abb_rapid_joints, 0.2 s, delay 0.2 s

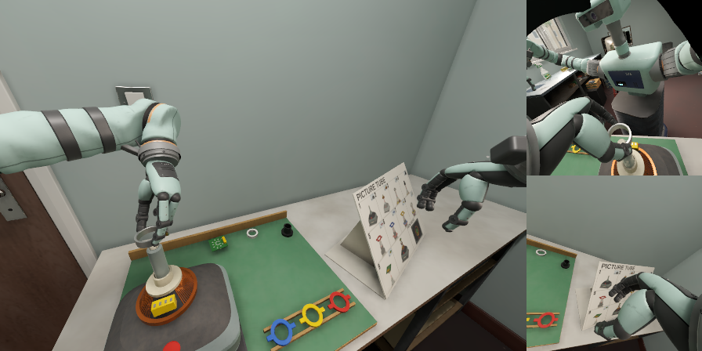R joints 127 105 -74 120 -116 101 -147, 480 -308 1088, 4 16 -99, 97 -26 0, 44, tips 13 11 105, 20 68 105, 6 68 105. L joints 132 57 -100 71 -78 148 51, 468 165 1068, -39 28 -88, 59 80 -1, 21, tips 13 -16 104, 13 -61 105, 5 -38 53. Torso joints 127. Base. Head -2 7. Camera 248 -4 1264, 91 -4 -41, -4 -100 1
T_ROB_R: MoveAbsJ [126.7,104.7,-73.6,120.5,-116.1,100.8,-146.9], vmax, fine, tool0;
T_ROB_R: g_MoveTo 43.7;
T_ROB_R: Set_thumb [12.6,11.4,104.6];
T_ROB_R: Set_index [20.4,67.8,105.3];
T_ROB_R: Set_middle [5.8,67.7,105.2];
T_ROB_L: MoveAbsJ [131.8,56.7,-100.4,71.4,-78.4,148.5,50.7], vmax, fine, tool0;
T_ROB_L: g_MoveTo 21.3;
T_ROB_L: Set_thumb [12.8,-15.8,104.4];
T_ROB_L: Set_index [12.5,-61.4,105.2];
T_ROB_L: Set_middle [5.5,-38.0,52.9];
Set_torso [127.0];
Set_base [0.0,0.0,0.0];
Set_head [-2.1,7.4];

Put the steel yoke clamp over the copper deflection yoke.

T_ROB_R: g_MoveTo 43.9;
T_ROB_R: Set_thumb [12.6,11.2,104.6];
T_ROB_R: Set_index [20.4,68.0,105.3];
T_ROB_R: Set_middle [5.8,67.7,105.1];
T_ROB_L: MoveAbsJ [125.4,57.9,-98.0,76.7,-74.6,136.7,58.5], vmax, fine, tool0;
T_ROB_L: g_MoveTo 5.8;
T_ROB_L: Set_thumb [14.0,-29.3,101.3];
T_ROB_L: Set_index [14.6,-48.4,102.1];
T_ROB_L: Set_middle [5.5,-38.0,52.8];
